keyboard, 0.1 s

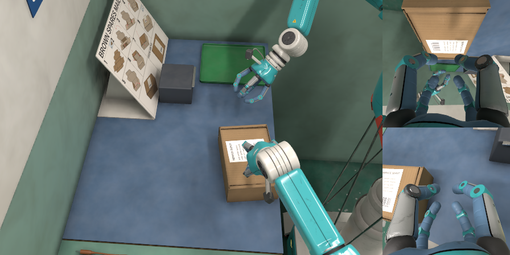R 157 922 900, -67 66 -34, 31 66 68, 30, tips 0 -22 123, 22 0 123, 0 22 123, -22 0 123. L 170 866 621, -3 79 62, -67 44 -60, 39, tips 0 26 123, 27 0 123, 0 -27 123, -26 0 123. Base. Camera 1821, 0 77 64, 100 0 0

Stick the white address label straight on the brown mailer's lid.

L> d1 r2 s4
